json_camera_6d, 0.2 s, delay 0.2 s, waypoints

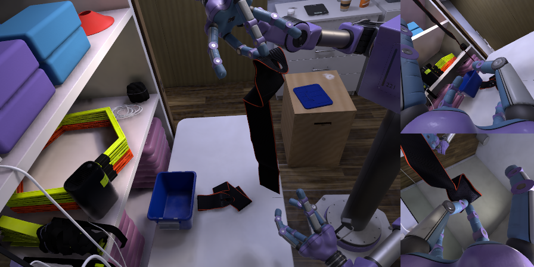R 139 -190 617, 57 79 -25, 13 -38 -92, 0, tips 0 -11 181, 116 0 177, -1 8 183, -116 0 177. L 288 250 888, -55 -63 54, 83 -47 30, 40, tips 0 30 179, 145 0 159, 0 -30 179, -145 0 159. Camera 1140, -15 -71 -69
{"right": {"position": [0.139, -0.190, 0.617], "rotation": [0.814, -0.487, 0.316, 0.128, -0.379, -0.916], "gripper": 0.000, "thumb": [0.000, -0.011, 0.181], "index": [0.116, 0.000, 0.177], "middle": [-0.001, 0.008, 0.183], "ring": [-0.116, 0.000, 0.177]}, "left": {"position": [0.288, 0.250, 0.888], "rotation": [-0.064, -0.619, -0.783, 0.830, -0.469, 0.303], "gripper": 0.040, "thumb": [0.000, 0.030, 0.179], "index": [0.145, 0.000, 0.159], "middle": [0.000, -0.030, 0.179], "ring": [-0.145, 0.000, 0.159]}}

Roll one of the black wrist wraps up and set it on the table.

{"right": {"position": [0.139, -0.190, 0.617], "rotation": [0.822, -0.477, 0.310, 0.123, -0.383, -0.915], "gripper": 0.000, "thumb": [0.000, 0.015, 0.164], "index": [0.116, 0.000, 0.176], "middle": [0.000, -0.029, 0.158], "ring": [-0.116, 0.000, 0.176]}, "left": {"position": [0.288, 0.250, 0.889], "rotation": [-0.062, -0.618, -0.784, 0.826, -0.473, 0.308], "gripper": 0.040, "thumb": [0.000, 0.030, 0.179], "index": [0.146, 0.000, 0.157], "middle": [0.000, -0.030, 0.179], "ring": [-0.146, 0.000, 0.157]}}
